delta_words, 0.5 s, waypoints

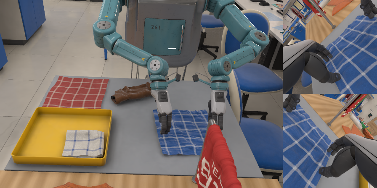R 112 645 746, 0 100 -3, 14 -3 -99, 52, tips 15 13 124, 21 80 125, 4 80 125. L 301 646 757, 0 100 -3, 2 3 100, 51, tips 15 -14 124, 21 -80 125, 4 -80 126. Base. Camera 685, 3 56 83, 100 -5 0

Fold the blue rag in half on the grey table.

R down 4 away 4 tipaway 1 open 1t500500500i500500500m500500500 L left 1 down 3 away 4 tipaway 1 open 1t500500500i500499500m500500500 B500500500
